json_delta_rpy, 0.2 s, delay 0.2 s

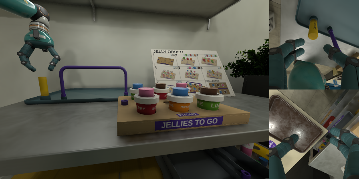R 420 -208 240, 0 0 -100, -1 100 0, 67, tips 0 -43 145, 12 42 146, -12 42 147. L 201 614 149, -9 -28 -96, 95 -32 0, 40, tips 0 29 145, 12 -28 147, -12 -29 147. Base. Head 43 9. Camera 164 63 123, 72 67 -16, 68 -73 0

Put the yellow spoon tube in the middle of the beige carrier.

{"right": {"grip": 0.54}, "left": {"position": {"x": -0.4, "y": 4.2, "z": -20.6}}}
